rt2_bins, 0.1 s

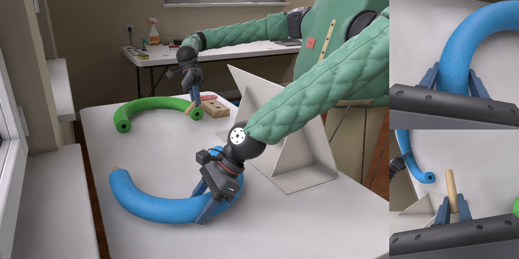R 696 49 116, 1 70 -71, 15 -71 -69, 16. L 840 528 25, 57 1 -82, 0 -100 -1, 57. Base. Camera 1000 1052 497, -26 -87 -43, -96 28 0

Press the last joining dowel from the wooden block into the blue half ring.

0 132 141 122 127 104 154 254 128 128 128 128 128 128 145 128 128 128
